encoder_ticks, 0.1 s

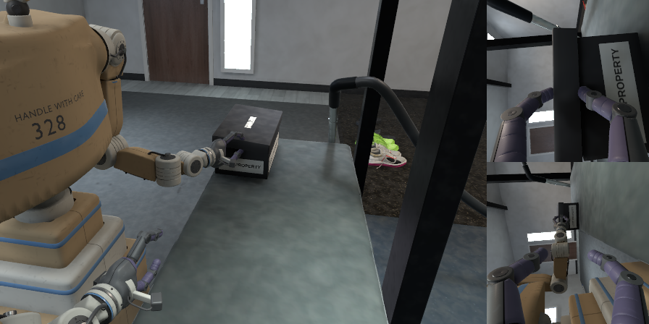R joints 52 57 -103 106 12 31 -132, 314 -97 240, 15 98 -10, -10 -9 -99, 54, tips 0 -35 146, 0 35 146. L joints -2 -4 -11 100 69 1 -6, 381 479 228, 51 86 -7, -7 -4 -100, 28, tips 0 21 145, 0 -24 146. Torso joints 290. Camera 574 -642 719, -15 89 -44, 99 17 2
2642,2697,878,3257,2190,2401,547,54,0,-35,146,0,35,146,2026,2002,1926,3181,2839,2056,1984,28,0,21,145,0,-24,146,290

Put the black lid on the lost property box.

2642,2697,878,3256,2190,2401,547,54,0,-36,146,0,36,146,2022,2002,1930,3165,2833,2071,2022,13,0,0,136,0,10,130,290
